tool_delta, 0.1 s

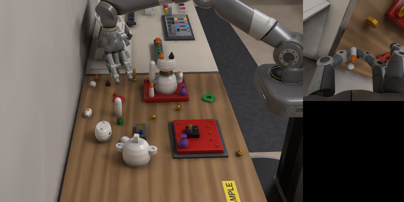R -171 849 1557, 2 100 -4, 49 -4 -87, 14, tips 0 -20 175, 30 110 169, 0 17 177, -30 110 168. Base. Camera 904, 0 54 84, 100 0 0

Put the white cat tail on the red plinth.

R493551491500500500486t500507498i500492505m500490496r500494503
